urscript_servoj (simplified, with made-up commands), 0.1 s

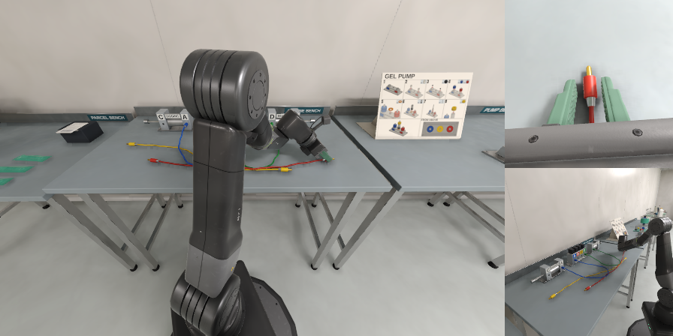R joints 53 28 92 -59 47 94, 265 -555 25, -25 -70 -66, -94 33 1, 27. Torso joints 204. Base. Camera -93 -40 416, 69 -35 -63, -45 -89 0
servoj([0.9180, 0.4893, 1.5994, -1.0339, 0.8206, 1.6438])
rq_move(191)
set_torso([0.204])
set_base([0.000, 0.000, 0.0000])

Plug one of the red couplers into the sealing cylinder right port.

servoj([0.9244, 0.5014, 1.6112, -1.0546, 0.8028, 1.6682])
set_base([0.000, 0.000, -0.0001])
